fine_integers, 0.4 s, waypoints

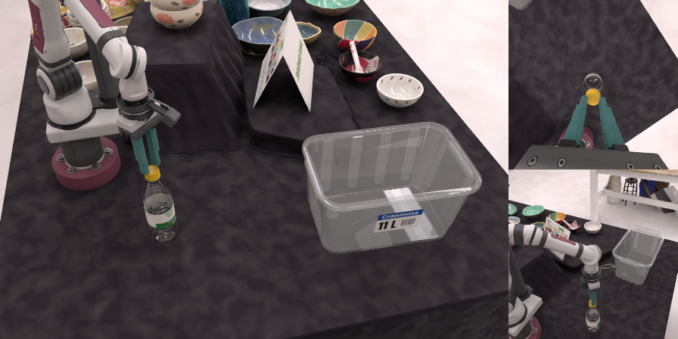R 280 177 232, 1 1 -100, 67 -74 0, 22. Camera 1092 224 966, -70 15 -69, 22 98 -1
27993,17704,23226,-29309,-11234,-162,2152

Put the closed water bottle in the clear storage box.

28002,17712,23293,-29260,-11240,-196,4356
